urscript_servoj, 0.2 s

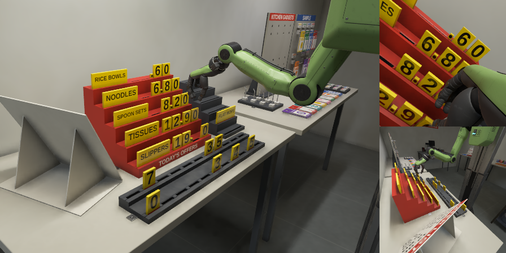R joints 16 5 95 -68 3, 593 -203 195, 10 -6 -99, 99 -6 10, 18, tips 15 31 124, 24 63 125, 6 63 125, -10 40 66. Torso joints 859. Base. Camera -17 798 526, 50 -79 -36, -83 -55 7
servoj([0.2865, 0.0904, 1.6495, -1.1947, 0.0514])
rq_move(208)
set_thumb([0.015, 0.031, 0.124])
set_index([0.024, 0.063, 0.125])
set_middle([0.006, 0.063, 0.125])
set_ring([-0.010, 0.040, 0.066])
set_torso([0.859])
set_base([0.000, 0.000, 0.0000])

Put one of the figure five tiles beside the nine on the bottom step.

servoj([0.1535, 0.0687, 1.7528, -1.2048, 0.0713])
set_thumb([0.015, 0.030, 0.124])
set_ring([-0.010, 0.040, 0.065])
set_base([0.000, 0.000, -0.0006])
